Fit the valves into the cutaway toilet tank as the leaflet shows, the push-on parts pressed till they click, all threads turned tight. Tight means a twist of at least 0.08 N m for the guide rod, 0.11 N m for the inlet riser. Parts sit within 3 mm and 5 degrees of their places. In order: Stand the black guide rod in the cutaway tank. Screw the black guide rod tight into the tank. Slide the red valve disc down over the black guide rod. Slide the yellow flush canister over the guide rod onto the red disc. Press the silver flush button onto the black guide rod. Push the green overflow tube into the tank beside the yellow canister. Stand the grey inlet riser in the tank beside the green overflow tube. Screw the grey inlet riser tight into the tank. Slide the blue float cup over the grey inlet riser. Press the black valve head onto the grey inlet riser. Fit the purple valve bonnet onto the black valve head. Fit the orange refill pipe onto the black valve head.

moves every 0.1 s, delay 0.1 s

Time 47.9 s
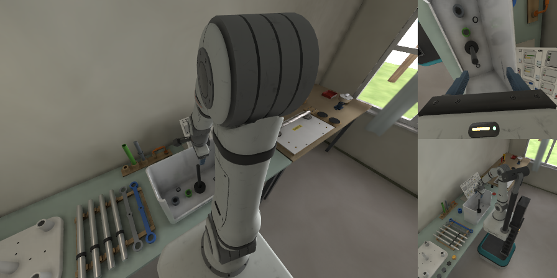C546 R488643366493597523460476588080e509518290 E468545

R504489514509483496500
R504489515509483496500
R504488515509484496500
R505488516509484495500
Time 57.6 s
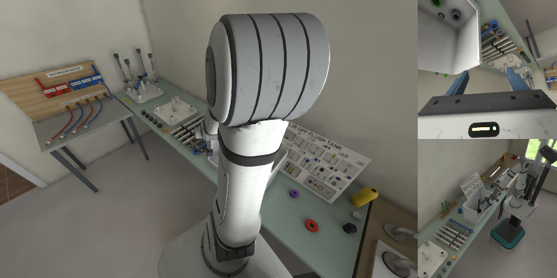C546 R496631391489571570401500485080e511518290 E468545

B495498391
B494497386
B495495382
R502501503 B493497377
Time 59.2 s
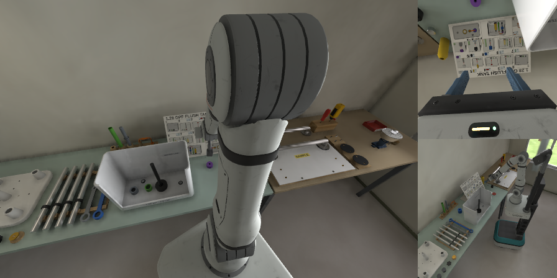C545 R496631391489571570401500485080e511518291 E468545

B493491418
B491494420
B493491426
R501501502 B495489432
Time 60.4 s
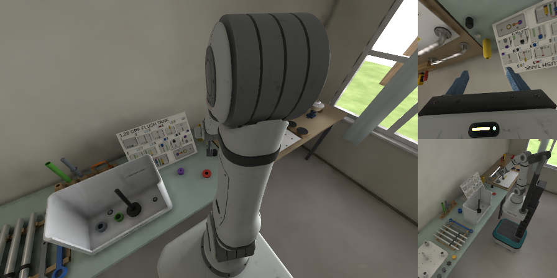C546 R496631391489571570401500485080e511518289 E468545

hold
hold
R501500500
hold
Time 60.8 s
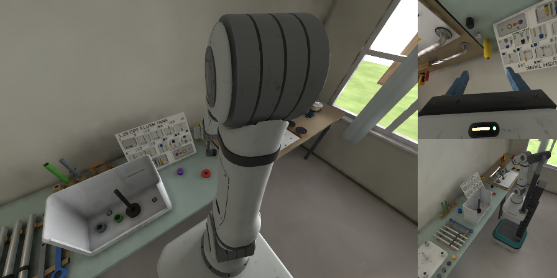C546 R496631391489571570401500485080e511518289 E468545

hold
R500508500 B500500500
R499517502
R498530507
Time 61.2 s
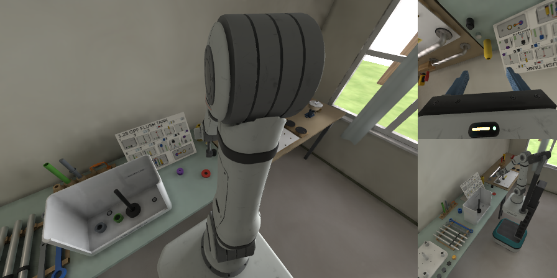C546 R496634391489571570401500485080e511518291 E468545

R498540510
R498546510
R499548507
R499549503
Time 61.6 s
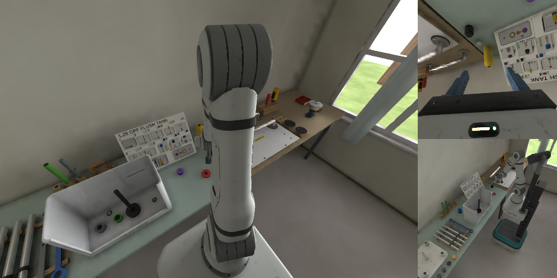C546 R495651394489571570401500485080e508523311 E468545

R500550500
R500550496
R501549493
R501548489500499500500
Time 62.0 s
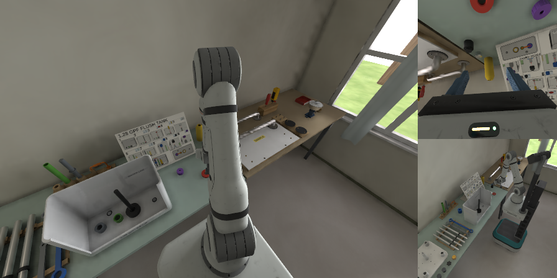C546 R495675393489571570401500485080e503540341 E468545

R502547487
R503545484
R503541482
R502531484
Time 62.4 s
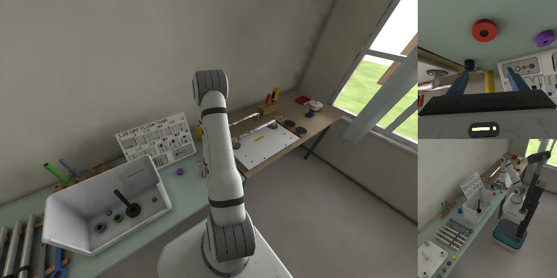C546 R496692388489571570401500484080e501555356 E468545

R502521489
R501510494
hold
hold
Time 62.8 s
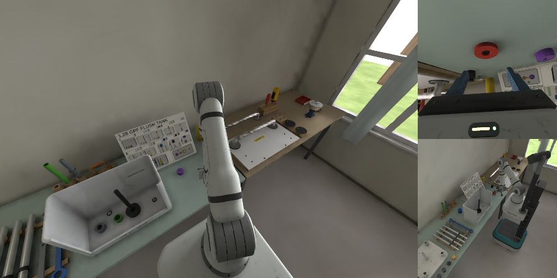C546 R496700383489571570401500484080e499567364 E468545

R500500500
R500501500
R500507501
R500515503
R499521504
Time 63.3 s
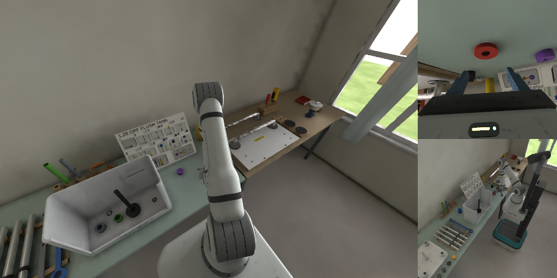C546 R496701384489571570401500484080e499569365 E468545

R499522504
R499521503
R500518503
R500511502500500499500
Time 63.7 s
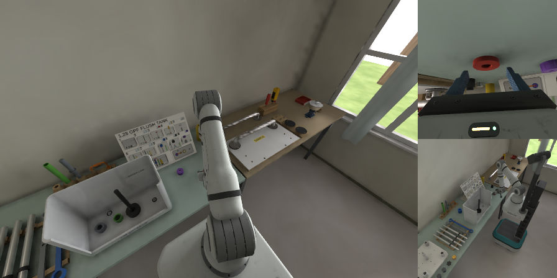C546 R496710385489571570401500484080e498579370 E468545

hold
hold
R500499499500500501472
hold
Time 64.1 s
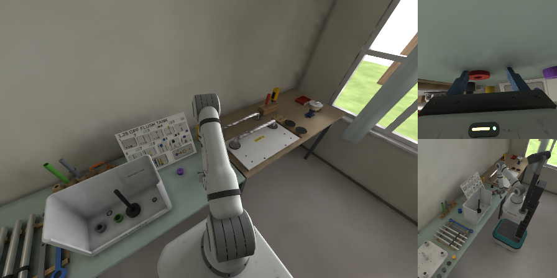C546 R496713386489571570401501484080e498582371 E468545

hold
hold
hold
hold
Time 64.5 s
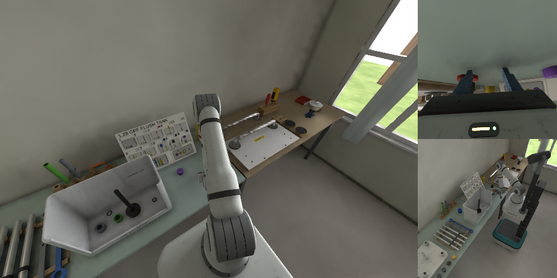C546 R496713386489571570401500484057e498582371 E468545

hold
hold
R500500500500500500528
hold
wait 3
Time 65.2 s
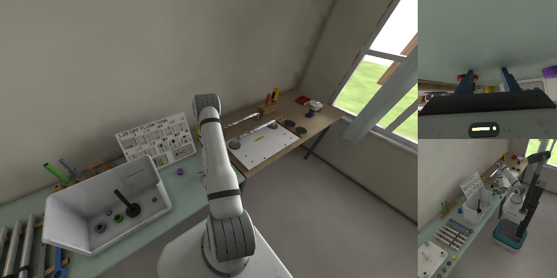C546 R496713386489571570401500484062e498582371 E468545

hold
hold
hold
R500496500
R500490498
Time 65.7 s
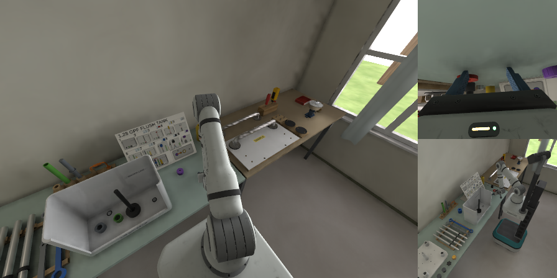C546 R496713386489571570401500484080e498581370 E468545

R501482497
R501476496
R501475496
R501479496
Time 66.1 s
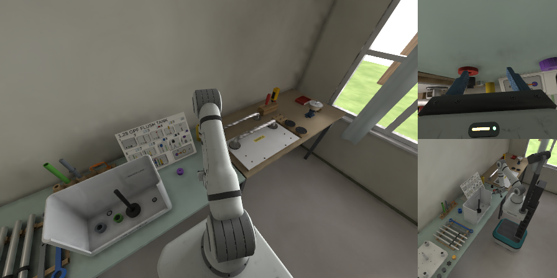C546 R496706385489571570401500484080e499574367 E468545

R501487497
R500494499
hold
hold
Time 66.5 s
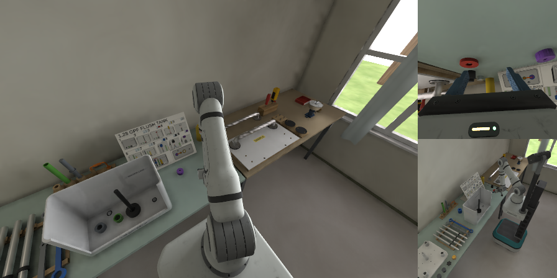C546 R496700383489571570401500484080e499567364 E468545

hold
R506500507500502500500
R512500515500504500500
R520500526500506500500
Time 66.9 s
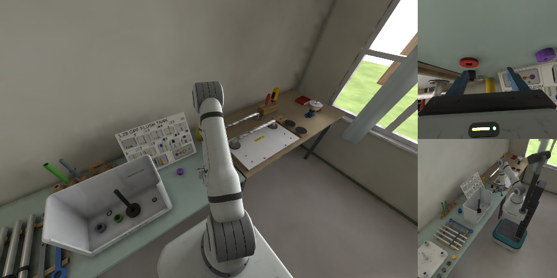C546 R497700385490571570401500485080e500567364 E468545

R525501531500507500500
R523500528500506500500
R516500520500504500500
R508500510
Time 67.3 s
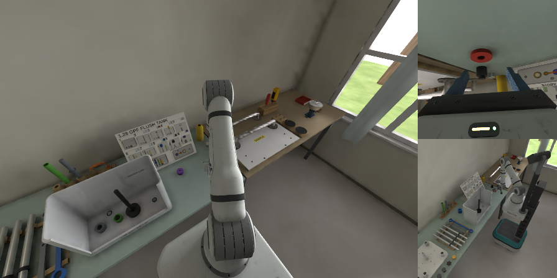C546 R506700396496571571400500494080e508566364 E468545

R503500503500501499500
hold
hold
hold
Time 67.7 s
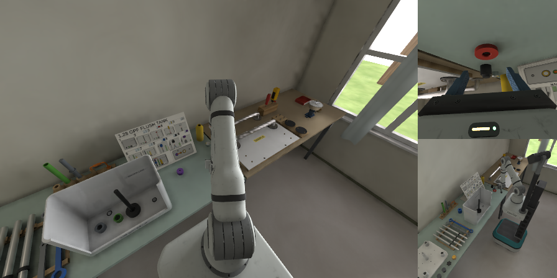C546 R508700399498571571400501496080e509565364 E468545

hold
R499507502
R499515504
R500521506
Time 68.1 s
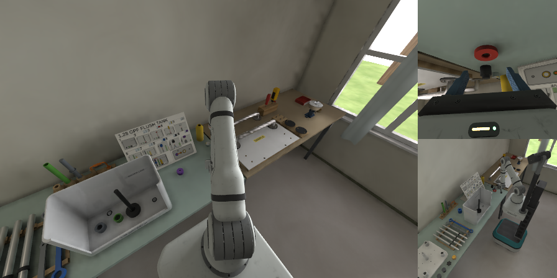C546 R508702399498571571400501496080e509566365 E468545

R500522506
R500521505500500501500
R500517505
R500510503
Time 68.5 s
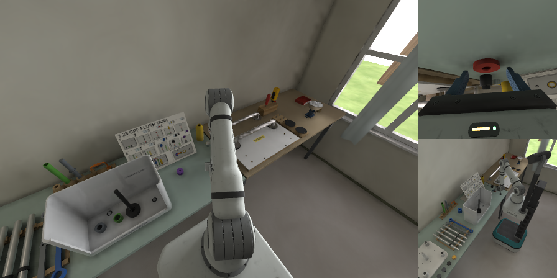C546 R508712401497571571400500496080e509576369 E468545

hold
hold
R500500500500500500472
hold
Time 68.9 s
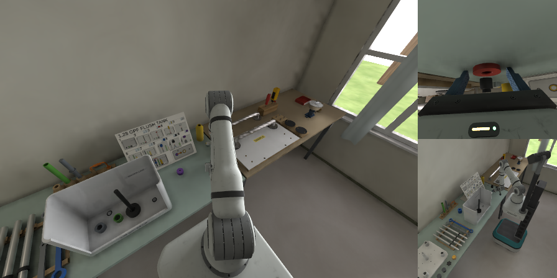C546 R508713402497571571400500496078e509578371 E468545

hold
hold
hold
hold
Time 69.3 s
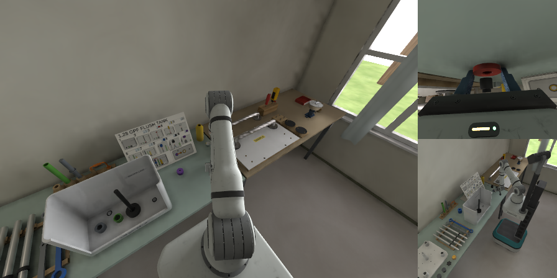C546 R508713402497571571400500496056e509578371 E468545

hold
R500499500500500500495
hold
hold
R500500500
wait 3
R500490500
R500478500
R499464499
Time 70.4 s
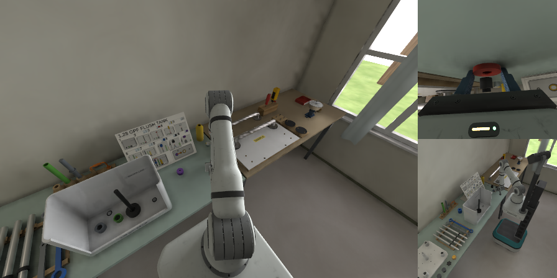C546 R508712402497571571400500496056e509577370 E468545

R497454497
R494448495500499500500
R492446493500498500500
R488447491500496500500
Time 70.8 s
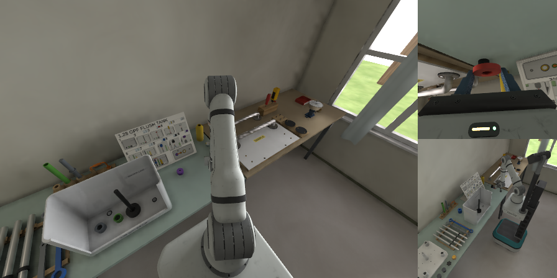C546 R506691401497571571400500495056e508553354 E468545

R483448489500495500500
R478451488500495500500
R474453489500494500500
R468457491500492500500
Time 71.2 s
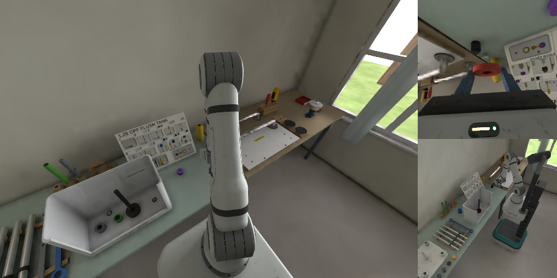C546 R500671397493571570401500489056e506538338 E468545

R462460491500490500500
R458465489500489500500
R455469486500488501500
R453473482500487501500
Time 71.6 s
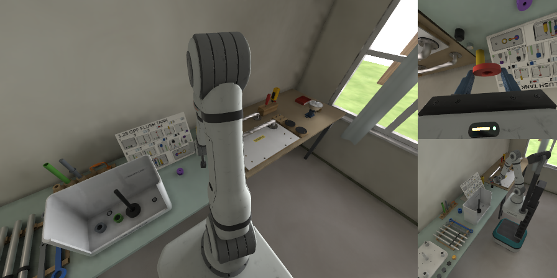C546 R482652392482571568403501474056e502525313 E468545

R452477479500487500500
R452481476500486500500
R451484473500486501500
R452487470500486501500
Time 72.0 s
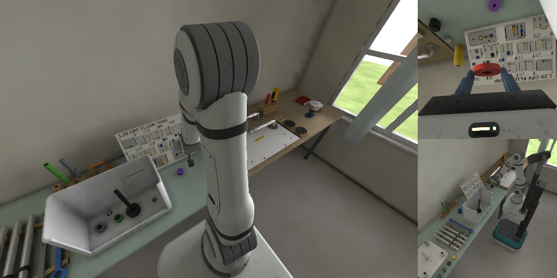C546 R461643383469571564410501456056e501521301 E468545

R453488467500485500500
R455488465500485500500
R458488463500485501500
R460488460499485501500
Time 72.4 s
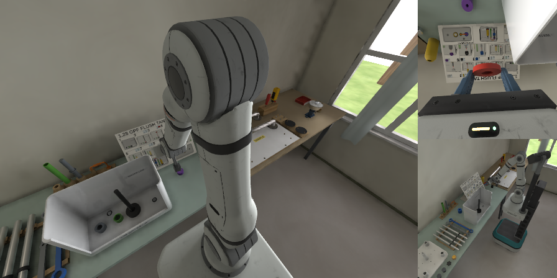C546 R442638369457571556421501438056e501519293 E468545

R462487458500485500500
R464487455500486500500
R466487454500486501500
R464488456499485501500
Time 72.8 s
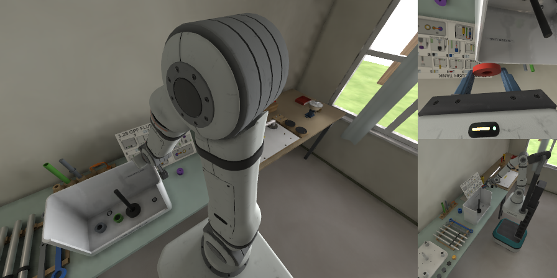C546 R428633353447571547434501425056e503519287 E468545

R460490460499485500500
R457499464500487500500
R457511467500488500500
R465528475500491500500
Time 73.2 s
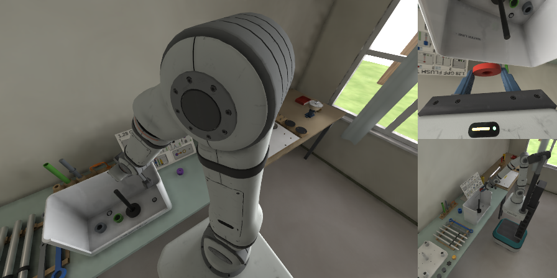C546 R411629337439571536450500413056e502518284 E468545

R476540483500494500500
R488538491500496501500
R496528497
R500514500
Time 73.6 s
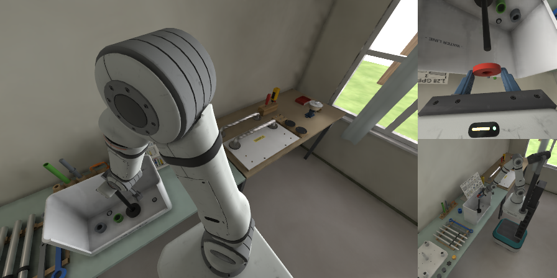C546 R401644328435570529459500409056e483523292 E468545

R500505500
R500500500
hold
R500501500
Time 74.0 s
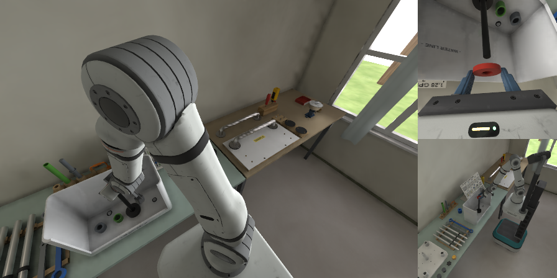C546 R400646328435570529460500409056e481524292 E468545

R499507500
R498513500
R497516500
R497515500
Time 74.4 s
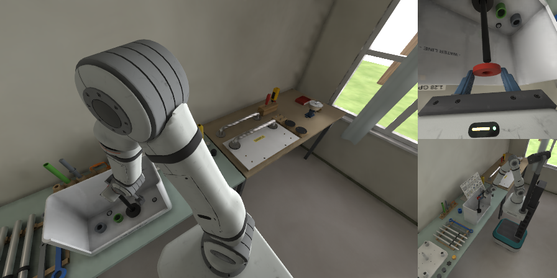C546 R400650328435570529459500409056e478525294 E468545

R499514500
R500515499
R500520500
R500527500500501500500
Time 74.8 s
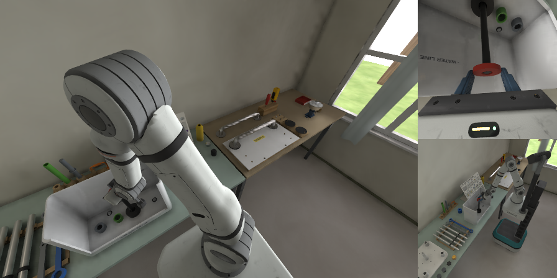C546 R399657328435570529459500409056e471529296 E468545

R500534500
R500540500500501500500
R500543500500501500500
R500543500500502500500
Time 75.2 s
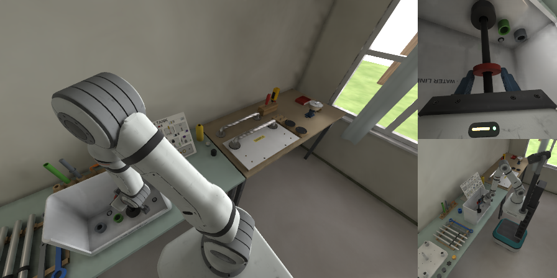C546 R399675328436570530458500409056e453541304 E468545

R500543500
R499543500500501500500
R499541501500501500500
R499538501500501500500
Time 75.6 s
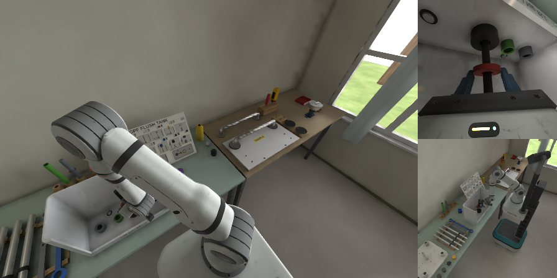C546 R399691328436570531456500410056e442554308 E468545

R500530501
R500521500
R500513500
R500510500
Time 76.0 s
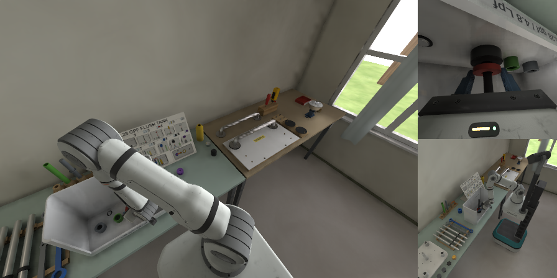C546 R399703328436570531456500410056e433567311 E468545

R500506500
hold
hold
R500500500500500500515
hold
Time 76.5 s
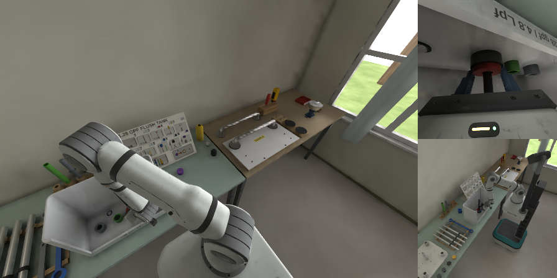C546 R399705328436570532456500410056e431570312 E468545

hold
hold
hold
hold
R500495500500500499507
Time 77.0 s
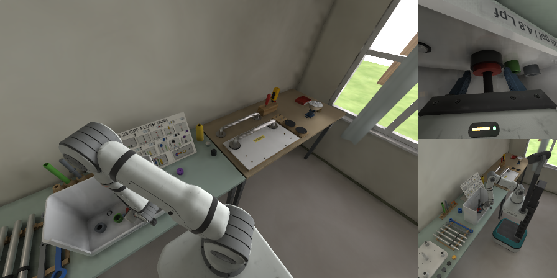C546 R399705328436570532456500410071e431570312 E468545

R500485500499500499500
R501471499498501499500
R502458499498501498500
R501449499497501497500
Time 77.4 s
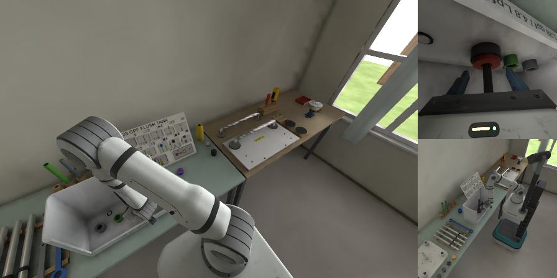C546 R399699328437571531455499411078e436563310 E468545

R501446500497502497500
R502445501496502496500
R503445502495502496500
R504445504495503496500
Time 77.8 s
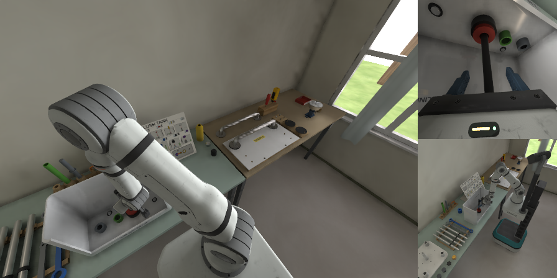C546 R400673329442576528453497412078e460536301 E468545

R506446508494504496500
R508448512494506496500
R512450518495508496500
R515454524495509495500
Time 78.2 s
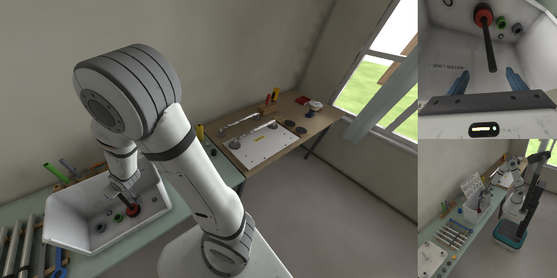C546 R402653332447581526447493415078e478526295 E468545

R518459531495511494500
R522466537494513494500
R526473542494515495500
R528480545495516495500
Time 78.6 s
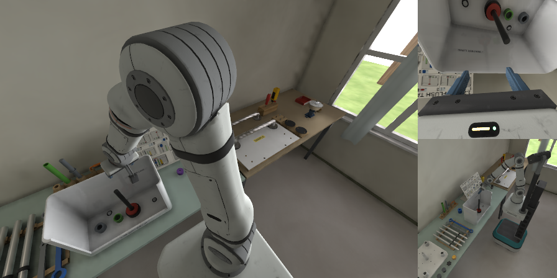C546 R410635344458587526434491425078e493521291 E468545

R528487548495516495500
R528494549495516496500
R529500550496516496500
R529505549496516496500
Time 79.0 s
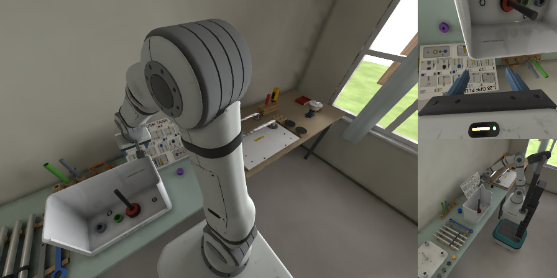C546 R424628366471592527417490446078e495521297 E468545

R529508549496515497500
R529511549496514498500
R528511549497513498500
R528511548497513497500
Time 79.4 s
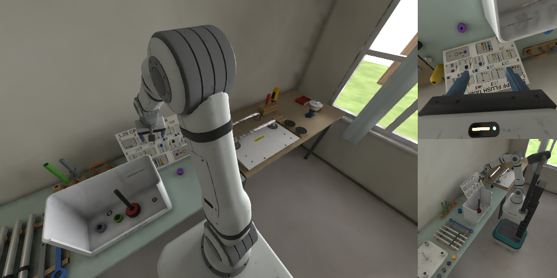C546 R435631384479594527407490463078e493523305 E468545

R528512547496513497500
R528512547496513498500
R528511548496512498500
R528511548496511498500
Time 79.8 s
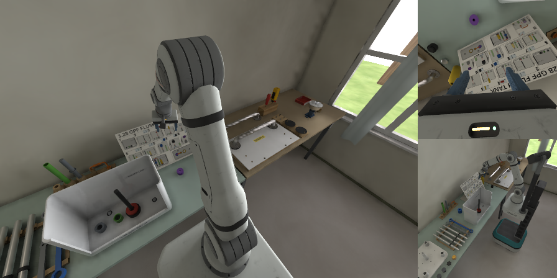C546 R449637407488597523402491485078e491531324 E468545

R527511547496511498500
R527511547496511499500
R528510547496510499500
R528511547496510499500
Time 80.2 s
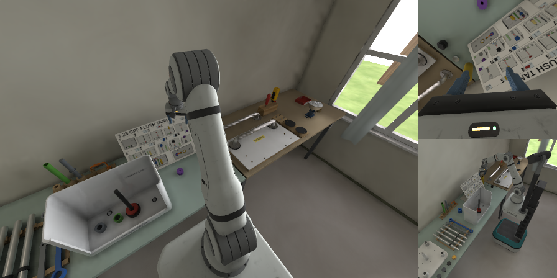C546 R460641424493598519400493499078e492538336 E468545

R527511547496509499500
R527512547496509499500
R527514546496509499500
R525520543495508499500
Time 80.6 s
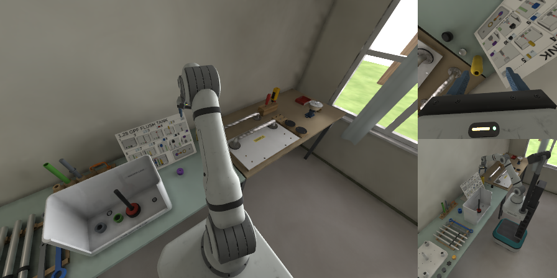C546 R472646444496599513401495513078e495553352 E468545

R522529539495508499500
R518538532495507499500
R513544523495505499500
R508542513496504499500
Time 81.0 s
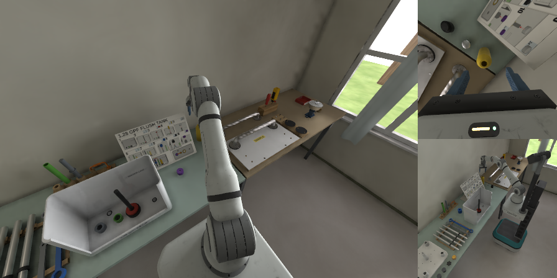C546 R482658460499600504403498525078e498576368 E468545

R504534506498503499500
R501520502
R500507500500500500500
hold
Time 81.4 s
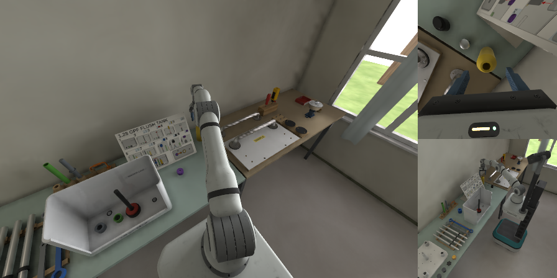C546 R484673464500600500404500529078e498591374 E468545

R500500500
hold
R500503500
R500508500
